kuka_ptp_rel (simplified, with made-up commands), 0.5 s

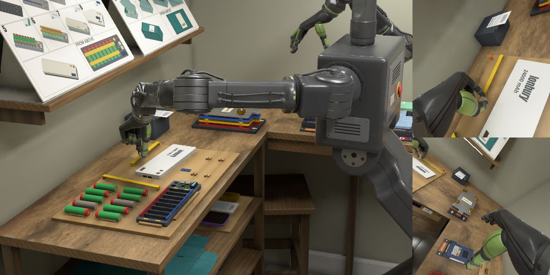R joints -39 76 91 136 98 -103 33, 267 -381 266, 0 0 -100, 100 0 0, 96, tips 15 -12 123, 21 106 124, 4 106 125, -13 107 122, -28 104 102. L joints 94 31 -109 74 89 -42 17, 622 132 46, -5 3 -100, -87 50 5, 1, tips 15 -35 124, 17 -57 126, 6 -44 68, -10 -40 60, -21 -39 55. Torso joints 345. Base. Camera -307 1585 721, 41 -84 -35, -90 -43 -3

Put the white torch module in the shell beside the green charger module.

R: PTP_REL {A1 -0.06, A2 -0.08, A3 -0.16, A4 -0.07, A5 -0.15, A6 0.13, A7 -0.15}
L: PTP_REL {A1 8.85, A2 17.62, A3 -7.84, A4 28.54, A5 -15.72, A6 -11.90, A7 36.14}
L: GRIP(0.0)
L: SET_thumb({thumb_x 1.6, thumb_y -1.4, thumb_z 0.1})
L: SET_middle({middle_x 0.1, middle_y -1.3, middle_z -4.9})
L: SET_ring({ring_x 0.1, ring_y -1.1, ring_z -3.2})
L: SET_little({little_x -0.5, little_y -1.4, little_z -3.6})
